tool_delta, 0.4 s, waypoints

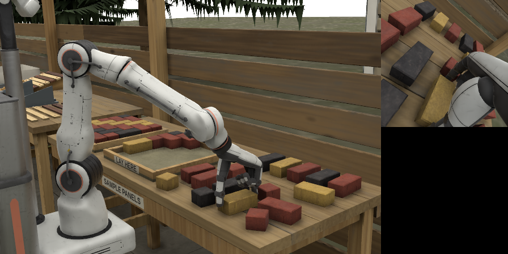R 130 585 1406, 0 100 0, 82 0 57, 83, tips 21 -5 177, 21 137 178, 9 62 105, -14 57 94, -30 55 85. Base. Camera 630, -1 25 97, 100 3 0

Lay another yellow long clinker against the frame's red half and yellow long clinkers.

R500500501500500500482t500515502i500485502m500500498r500500498l500500498 B500500500
